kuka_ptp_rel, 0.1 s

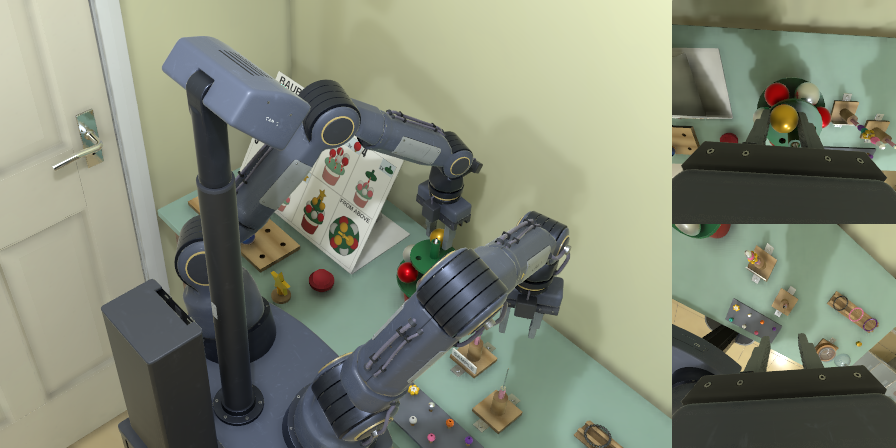R joints 9 10 12 108 -24 65 -22, 395 -254 281, 0 0 -100, 60 -80 0, 40. L joints -36 52 -27 82 2 56 14, 527 55 179, 0 0 -100, -4 -100 0, 38. Torso joints 556. Base. Camera -499 -785 1497, 47 54 -70, 76 -65 2

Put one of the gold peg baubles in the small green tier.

L: PTP_REL {A1 0.05, A2 0.04, A3 0.01, A4 -0.04, A5 0.01, A6 -0.01, A7 -0.03}
L: GRIP(28.6)
